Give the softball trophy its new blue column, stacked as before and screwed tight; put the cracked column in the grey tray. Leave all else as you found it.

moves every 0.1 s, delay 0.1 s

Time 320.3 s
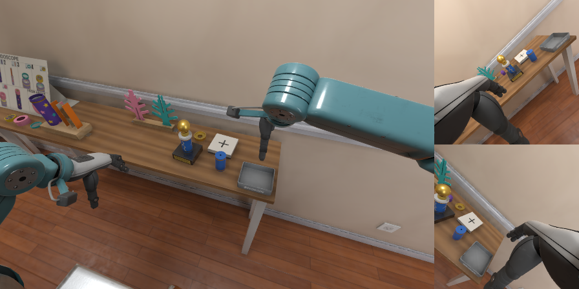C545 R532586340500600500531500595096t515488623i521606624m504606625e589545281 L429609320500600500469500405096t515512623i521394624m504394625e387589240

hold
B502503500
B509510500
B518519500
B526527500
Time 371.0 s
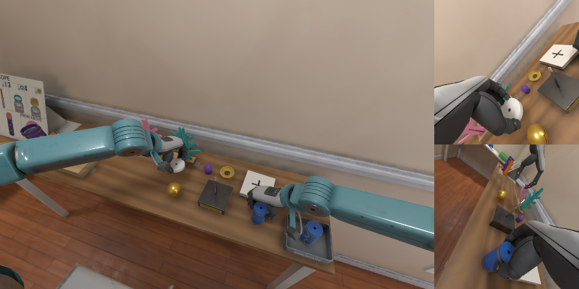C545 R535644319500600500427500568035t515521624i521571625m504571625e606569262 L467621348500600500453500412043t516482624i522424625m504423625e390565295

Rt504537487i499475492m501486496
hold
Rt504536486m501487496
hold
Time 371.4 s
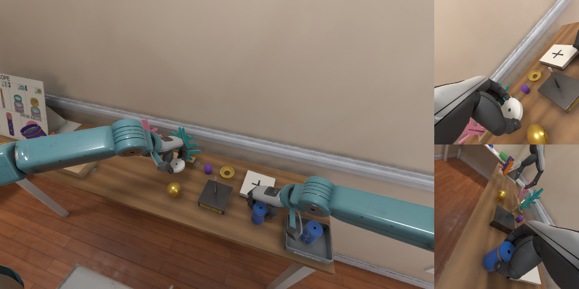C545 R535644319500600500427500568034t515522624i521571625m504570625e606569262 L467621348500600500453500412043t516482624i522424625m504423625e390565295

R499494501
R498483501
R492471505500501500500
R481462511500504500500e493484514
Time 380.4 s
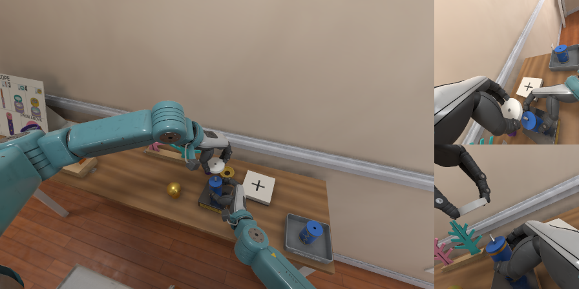C545 R500639337426537557561500579035t516523624i522572625m504572625e563612234 L499610338500600500421500439043t515482624i521423625m504423626e409569309

L500527500
L500519500
L500511501
L500506500
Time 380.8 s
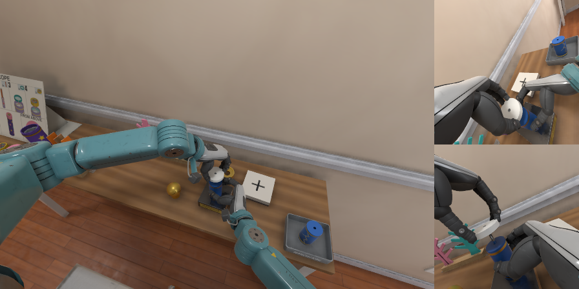C545 R500639337426537557561500579035t516523624i522572625m504572625e563612234 L499620338500600500421500439043t515482624i521423625m504423626e409574306

L500505500e500498501
L500504500
L500503501
hold
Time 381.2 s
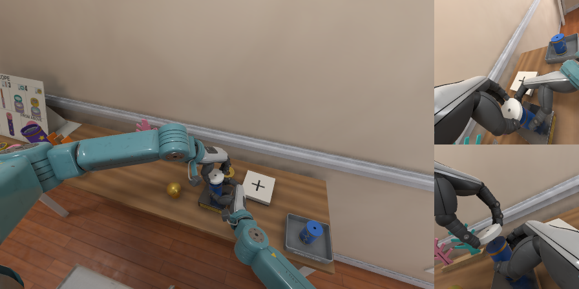C545 R500639337426537557561500579035t516523624i522572625m504572625e563612234 L499623338500600500421500439043t515482624i521423625m504423626e409574306

hold
hold
L500506500
L500511500
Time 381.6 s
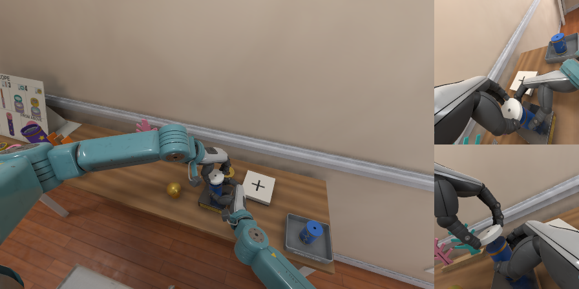C545 R500639337426537557561500579035t516523624i522572625m504572625e563612234 L499623338500600500421500439043t515482624i521424625m504423626e409574306

L500512500
L500510501t503470492i500520496m501511497
L500506501t501490498i500507499m500504499
Lt500501500i500499500m500499500
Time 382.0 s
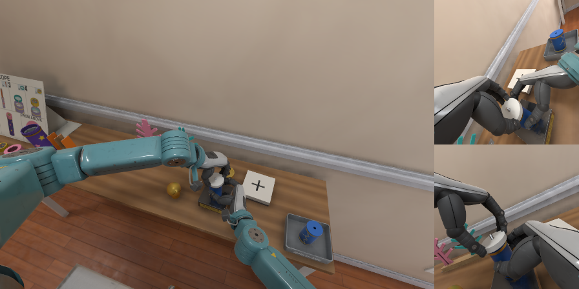C545 R500639337426537557561500579035t516523624i522572625m504572625e563612234 L499628338500600500421500439044t515483624i521423625m504423626e409576305

hold
Lt500501500i500498500m500498500
Lt500501500i500498500m500497500
Lt500505500i500494500m500494500
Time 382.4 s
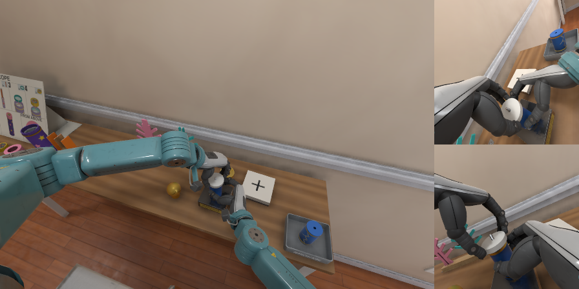C545 R500639337426537557561500579035t516523624i522572625m504572625e563612234 L499628338500600500421500439049t515485624i521421625m504421626e409576305

Lt500509500i500491500m500492500
L500500500t500506500i500494500m500496500
Li500499500
Lt500499500i500502500
